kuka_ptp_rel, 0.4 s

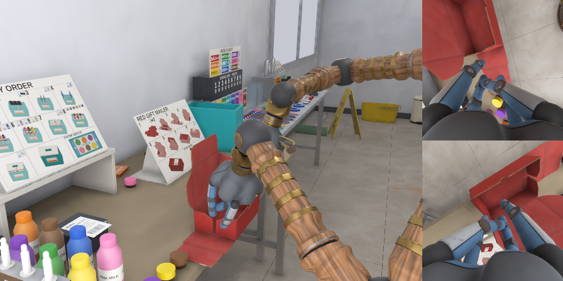R joints 41 81 -99 118 63 -72 62, 652 -54 901, 29 19 -94, 90 28 33, 0, tips 0 27 159, 33 6 190, -1 36 191, -32 4 190. L joints 67 37 -77 125 49 -95 61, 632 191 890, 35 -35 -87, -89 -42 -19, 0, tips 0 -26 162, 32 -5 189, -1 -35 190, -33 -3 189. Torso joints 302. Base. Camera 265 1082 1377, 40 -87 -29, -91 -42 0

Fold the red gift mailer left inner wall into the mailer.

R: PTP_REL {A1 -9.48, A2 0.37, A3 -0.92, A4 -10.33, A5 3.75, A6 0.07, A7 -9.29}
L: PTP_REL {A1 17.57, A2 -2.94, A3 -19.98, A4 6.07, A5 -16.01, A6 8.12, A7 -2.11}
SET_torso({t1 -1.0})
